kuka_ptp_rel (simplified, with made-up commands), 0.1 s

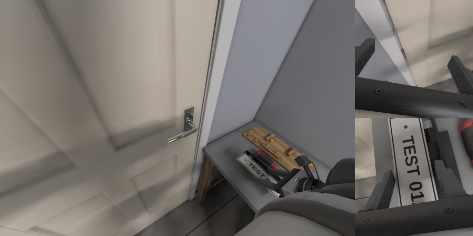R joints -50 -2 55 125 -107 60 -59, 175 -438 872, 70 1 -71, 7 -100 6, 60. L joints 97 134 -44 121 -51 78 -29, 222 445 1326, 83 -15 -54, -34 -90 -28, 110. Torso joints 484. Base. Head -26 41. Camera 116 -37 1365, 68 -33 -66, -44 -90 0

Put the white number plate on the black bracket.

R: PTP_REL {A1 -0.10, A2 -1.28, A3 -0.53, A4 1.00, A5 -1.93, A6 -1.48, A7 -1.16}
L: PTP_REL {A1 -0.02, A2 -0.01, A3 0.04, A4 0.04, A5 0.00, A6 -0.01, A7 0.05}
